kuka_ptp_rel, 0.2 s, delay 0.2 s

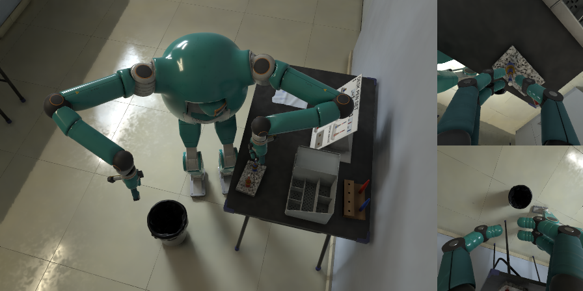R joints 109 92 -92 123 95 -73 -134, 425 -303 846, 0 -1 -100, -99 -13 0, 21, tips 0 -20 129, 12 19 130, -12 18 130. L joints 91 76 -65 142 -92 87 101, 334 189 844, 0 0 -100, 97 24 0, 16, tips 0 17 145, 12 -16 146, -12 -16 146. Torso joints 397. Base. Camera 1070 -6 2178, -52 3 -85, 9 100 -2

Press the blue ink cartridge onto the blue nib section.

L: PTP_REL {A1 -0.07, A2 0.00, A3 -0.01, A4 0.02, A5 -0.10, A6 -0.03, A7 0.00}
L: GRIP(12.0)
L: SET_thumb({thumb_x 0.0, thumb_y -3.3, thumb_z -0.1})
L: SET_middle({middle_x 0.0, middle_y 2.2, middle_z 0.0})
